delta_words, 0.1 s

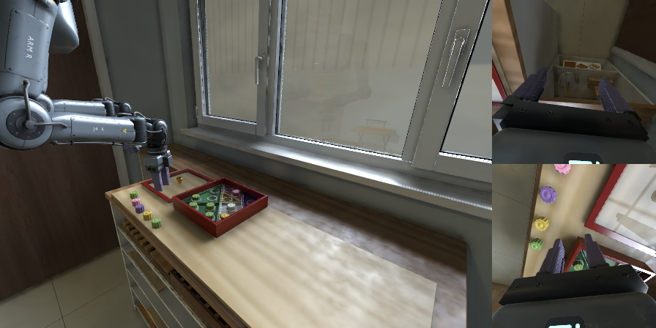R -309 357 742, 1 100 0, 16 0 99, 40. L -624 335 1138, 0 100 0, -67 0 74, 94. Base. Camera 1206, 0 35 94, 100 -1 0

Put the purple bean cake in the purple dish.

R left 46 down 4 near 14 ccw 5 L right 0 B500500500
